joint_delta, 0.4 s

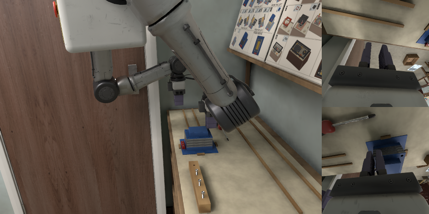R joints 35 4 -74 84 34 -91 89, 384 71 85, 0 0 -100, -31 -95 0, 8. L joints -7 14 -1 116 15 -108 -11, 343 293 117, 0 0 -100, -31 -95 0, 22. Torso joints 525. Base. Camera -71 -700 489, 29 89 -34, 94 -33 -5

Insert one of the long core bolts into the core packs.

R496499498493496507498499 L499500500500500500500500 B500500500
